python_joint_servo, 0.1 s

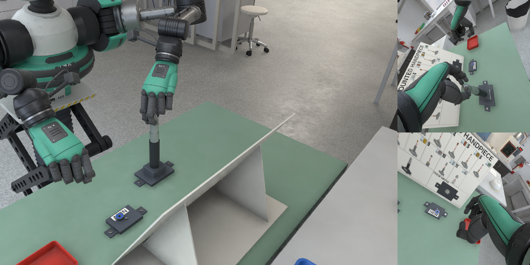R joints 96 70 -77 118 -113 71 -128, 530 -235 153, 3 7 -100, 100 0 3, 11, tips 17 28 106, 18 66 107, 6 43 75, -9 40 66, -21 39 60. L joints 114 40 -93 101 105 -57 -3, 501 10 190, 1 0 -100, -43 90 -1, 23, tips 15 -28 125, 24 -66 125, 6 -66 125, -10 -40 66, -22 -39 60. Torso joints 221. Base. Camera 1066 -528 656, -51 66 -55, 76 64 6
right.servo_j([1.670, 1.216, -1.341, 2.053, -1.974, 1.240, -2.242])
right.gripper.move(0.011)
right.move_thumb(0.017, 0.028, 0.106)
right.move_index(0.018, 0.066, 0.107)
right.move_middle(0.006, 0.043, 0.075)
right.move_ring(-0.009, 0.040, 0.066)
right.move_little(-0.021, 0.039, 0.060)
left.servo_j([1.995, 0.694, -1.620, 1.768, 1.827, -1.002, -0.052])
left.gripper.move(0.023)
left.move_thumb(0.015, -0.028, 0.125)
left.move_index(0.024, -0.066, 0.125)
left.move_middle(0.006, -0.066, 0.125)
left.move_ring(-0.010, -0.040, 0.066)
left.move_little(-0.022, -0.039, 0.060)
torso.move(0.221)
base.move(0.000, 0.000, 0.000)

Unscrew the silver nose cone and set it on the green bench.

right.servo_j([1.669, 1.219, -1.341, 2.055, -1.972, 1.239, -2.243])
right.gripper.move(0.012)
right.move_middle(0.006, 0.044, 0.075)
right.move_little(-0.020, 0.039, 0.060)
left.servo_j([1.817, 0.598, -1.429, 1.544, 2.035, -1.242, -0.672])
left.gripper.move(0.022)
left.move_index(0.024, -0.066, 0.126)
left.move_ring(-0.010, -0.040, 0.065)
left.move_little(-0.021, -0.039, 0.060)
